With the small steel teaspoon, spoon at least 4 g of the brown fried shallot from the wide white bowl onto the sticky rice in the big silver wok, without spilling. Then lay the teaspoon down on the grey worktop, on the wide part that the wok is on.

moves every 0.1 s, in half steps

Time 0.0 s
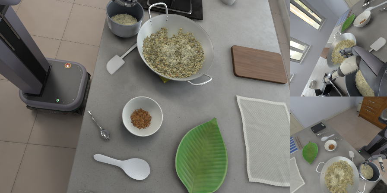C567 R504613398594501535532543415081t513490603i518589604m503590605r489590602e436548363

hold
R498494501
R498480501e500482500
R498460501e499462498
R500444500e499446498
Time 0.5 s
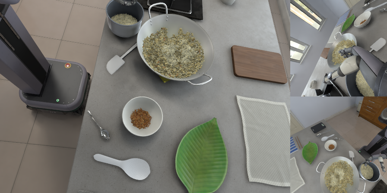C567 R504611398594501535532543415081t513490603i518589604m503590605r489590602e436545363

R500438500e497440499
R501442502e500442500
R499454503e504452503
Re504470505
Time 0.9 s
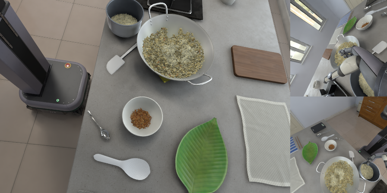C567 R504602398594501535532543415081t513490603i518589604m503590605r489590602e436536363

R498488501
hold
hold
hold
Rm500498500
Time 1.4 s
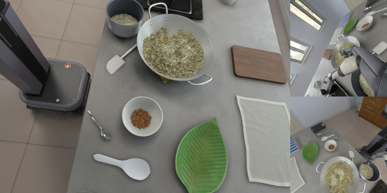C567 R504600398594501535532543415081t513490603i518589604m503590605r489590602e436535363

Ri498500500m500483498r500489501
Ri496500500m500460486r500467495
Ri496500500m501452466r501448473
Ri497500500m502466461r502456458
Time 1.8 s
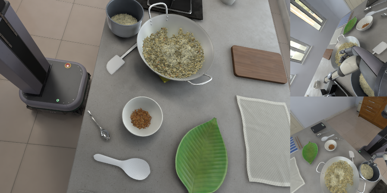C567 R504600398594501535532543415064t513490603i514589604m504543583r490545588e436535363

Rm502486471r502478460
hold
hold
Rm500500499r500500497
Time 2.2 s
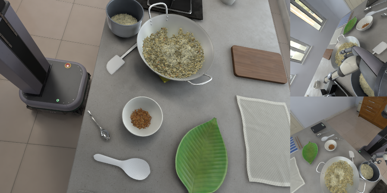C567 R504600398594501535532543415061t513490603i513589604m505537563r492534557e436534363

R502500499
R505498493499504503500e505504488
R514496480499508503500e513508471
R525494461499514507500e520514450
R538494437497520512500e527522427
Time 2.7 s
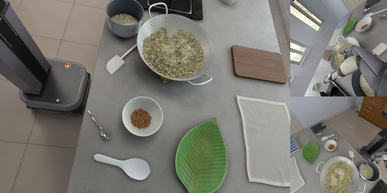C567 R506600396595503532528543414061t513489603i513589604m505537562r492533555e438536360

R548498412495526518500e529534405
R554508382494534523500e530546388
R554524351491540531500e527562373
R548542321491544540500e518574364
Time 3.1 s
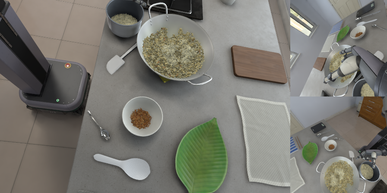C567 R515601378598515516508543410061t513489603i513589604m505537562r492533555e443542343

R534566292489548550500e506586357
R512586269491548558500e492596357
R483608257492548566500e476604360
R455622253495546572500e460606368
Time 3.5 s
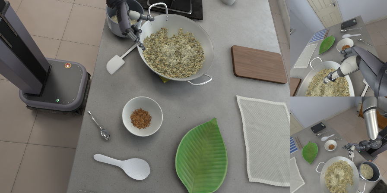C567 R519614342589544489472535410061t513489603i513589604m505537562r492533555e442557320

R424630259498544574500e447602383
R398628274501542575500e436594397
R381620298506538571500e431582414
R374606325507532565500e429572428
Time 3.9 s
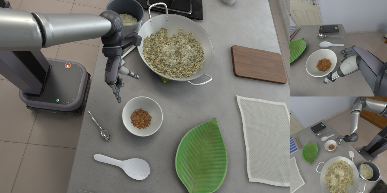C567 R507634308564572472444519419061t513489603i513589604m505537562r492533555e433572302

R380588359509526556500e435556445
R394566394508520543500e444544458
R419546426506516530500e460530473
R451526459504510518500e474518484
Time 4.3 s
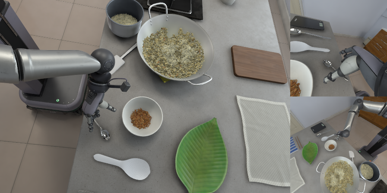C567 R486649283533589469429502430061t513489603i513589604m505537562r492533555e423580294

R475510481
R491502495
hold
hold
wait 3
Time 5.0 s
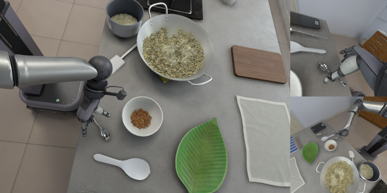C567 R483651281529591469427500431061t513489603i513589604m505537562r492533555e422581293

R500496504
hold
hold
hold
R498506505501500502500t500503501i500497501
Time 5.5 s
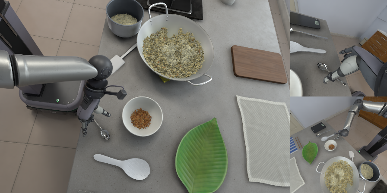C567 R483651281529591469427500431061t513489603i513589604m505537562r492533555e422581293

R498518505504502503500t500509500i500491499
R497534508505506506500t500511496i500489496
R498546510508508507500t500511492i500486488
R497554512510510511500t500512487i500489488
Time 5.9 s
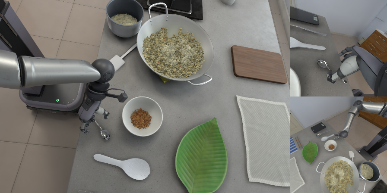C567 R482657282525592472425500434039t513503599i513572597m505537562r492533555e424583294

R498556514512510510500t500512490i500490492
R497548512511508508500t501512494i501490497
R498538510507506505500t501510497i501491499
Rt500502499i501495499
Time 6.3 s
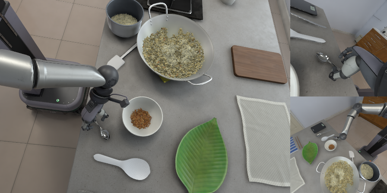C567 R482665284520595475422500437020t514516591i514561592m505537562r492533555e429586297

R498510505t500508497i501490496m500500498r500501498
Rt500501500i500499500m499500500r500501500
Rm500500501r500500501
R498498501t500499501m500500501
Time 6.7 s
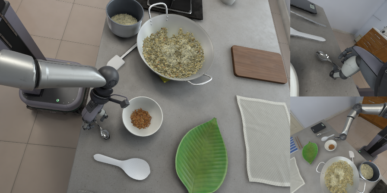C567 R482665284520595476422500437017t514518590i514559591m505537563r492534556e429586297

hold
Rt500501500
hold
hold
R498498501
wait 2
R500504500501500502500
R500510500503500501500
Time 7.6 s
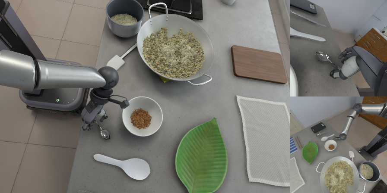C567 R482666284519595476422500437016t514519590i514559592m505537563r492534556e429586297

R500518500504500503500
R500522500504502503500
R500526500504502503500
R500528500504500503500
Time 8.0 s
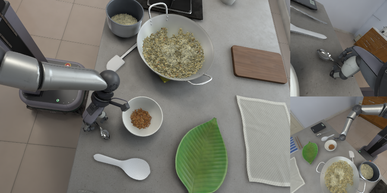C567 R482670283517596478422500438016t514519590i514559592m505537563r492534556e431588298

R501526502504500503500
R501520502504500503500
R500512500
hold
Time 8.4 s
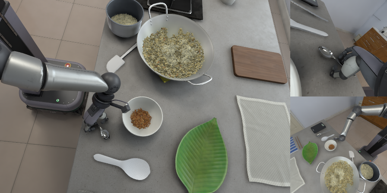C567 R482672283517596479422500438016t514520590i514559591m505537563r492534556e432590299

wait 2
R500502500t501503501i500497501
R498496501t500504501i500496501
Ri500496501
R498496501t500504500i500495500
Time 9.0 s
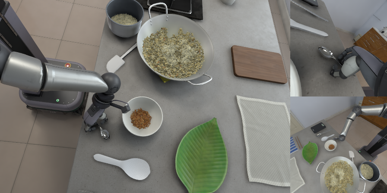C567 R482672283516597480422500438012t514522590i514556592m505537562r492534556e432589299

Ri501495500
Ri501495500
Rt500502500i500495500
Rt500502500i500495500
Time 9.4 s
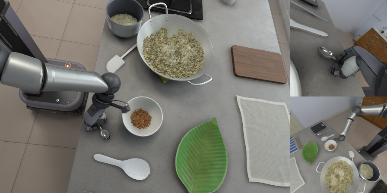C567 R482672283516597480422500438006t514525590i515551592m505537562r492534556e432589299

Rt500503500i500495500
Rt500503500i500495500
Rt500503500i501495499
Rt500504500
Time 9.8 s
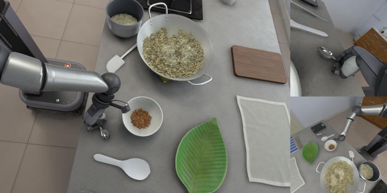C567 R482672283516597480422500438000t514528590i516545592m505537562r492534556e432589299

Rt500504500i500497499
Rt500502500i499500500
Rt500502499i500498499m500500499r500500499
Rt501502498i501497498m500500497r500500497
